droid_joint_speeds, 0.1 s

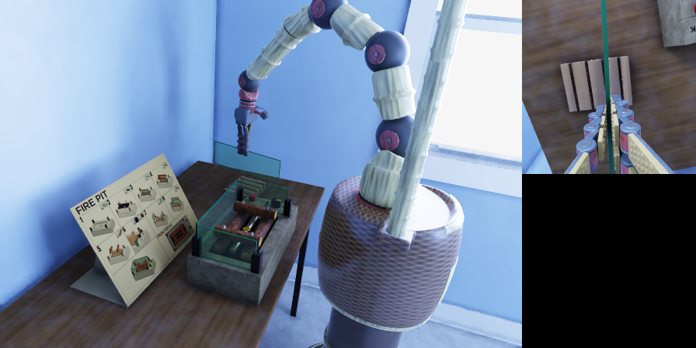R joints 19 23 33 80 0 43 -17, 620 -202 207, 1 0 -100, 5 100 0, 4. Torso joints 284. Base. Camera -61 1087 793, 38 -82 -43, -89 -45 8

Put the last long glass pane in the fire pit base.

[-0.11, -0.49, -0.04, 0.34, -0.03, 0.16, 0.78, 1.00, 0.000, 0.000, 0.000, 0.00]
